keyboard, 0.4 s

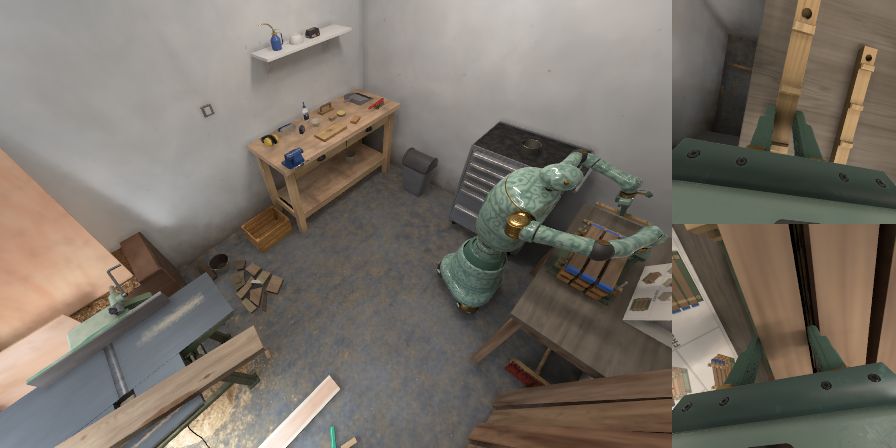R 1343 1276 759, 0 100 0, -69 0 73, 59. L 1649 1337 1132, 26 93 -27, -73 0 -69, 23. Base. Camera 2236, -6 75 66, 100 8 0

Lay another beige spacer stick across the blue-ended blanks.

R> a29 r51 s20 k2 q8 L> a55 r58 s47 x23
